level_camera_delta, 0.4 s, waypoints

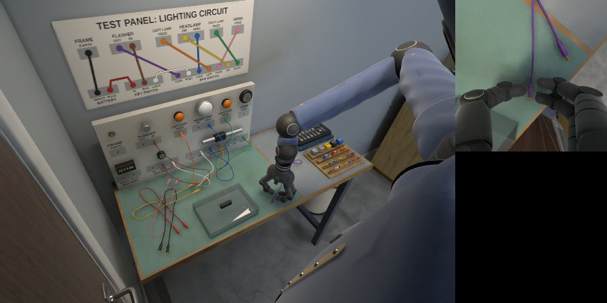R 230 890 695, -1 100 1, 86 1 -51, 15, tips 0 -19 159, 15 18 160, -15 18 160. Base. Camera 912, 2 68 74, 100 -3 0

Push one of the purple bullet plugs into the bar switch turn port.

R499515496500498500501t500500500i500500500m500499500 B500500500
